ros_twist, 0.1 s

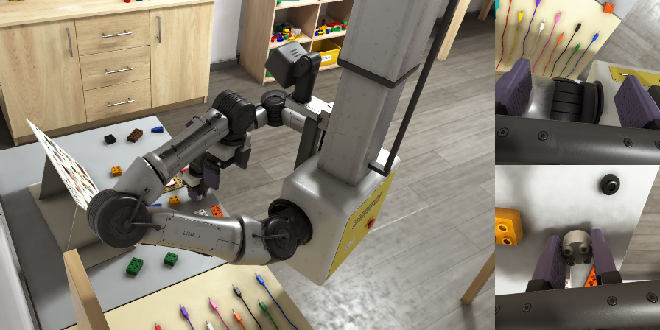R 465 14 32, 0 0 -100, -15 -99 0, 30. L 199 222 427, 1 1 -100, 1 -100 -1, 94. Base. Camera -317 916 1182, 42 -64 -64, -77 -62 11

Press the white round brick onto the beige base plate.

right_twist: {linear: {x: 0.150, y: -0.033, z: 0.084}, angular: {x: 0.08, y: 0.01, z: -0.17}}
right_gripper: {position: 0.000}
left_twist: {linear: {x: 0.000, y: 0.000, z: 0.000}, angular: {x: 0.00, y: 0.00, z: 0.00}}
left_gripper: {position: 0.094}
cmd_vel: {linear: {x: 0.000, y: 0.000}, angular: {z: 0.00}}
